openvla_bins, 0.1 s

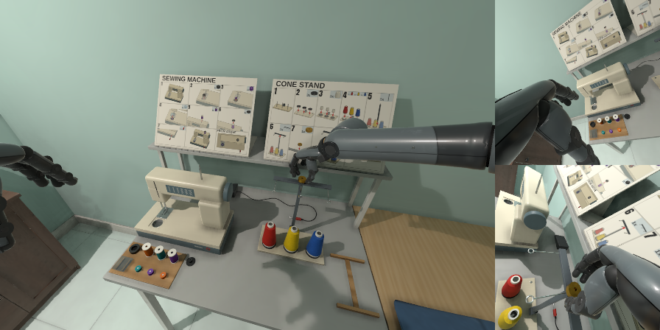R 190 40 666, 1 83 56, -59 -45 67, 36, tips 17 21 123, 26 73 125, 6 73 124, -13 40 67. L -315 60 287, 4 79 61, 13 60 -79, 96, tips 17 13 122, 29 -106 123, 6 -107 125, -18 -107 121. Base. Head -3 34. Camera 729, 0 -83 -56

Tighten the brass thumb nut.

128 128 128 128 102 111 96 128 128 128 128 128 128 128 128 128 128 128 128 128 128 128 128 128 128 255 128 128 128 128 128 128 128 128 128 128 128 128 128 128 128 128 128
